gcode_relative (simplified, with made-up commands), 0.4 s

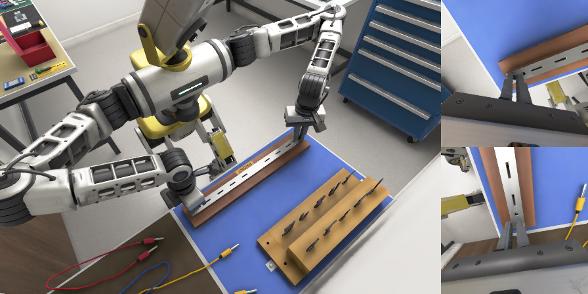R 314 -154 780, 2 0 -100, 100 7 2, 10. L 310 266 777, 1 0 -100, -56 -83 -1, 9. Base. Camera 631 -213 1439, -53 29 -79, 56 82 -7

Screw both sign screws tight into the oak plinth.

T1 G91 G1 X0.0 Y0.0 Z2.0 A0.0 B0.0 C0.1 S16.0
T2 G91 G1 X0.0 Y0.0 Z0.0 A0.0 B0.0 C0.0 S0.0
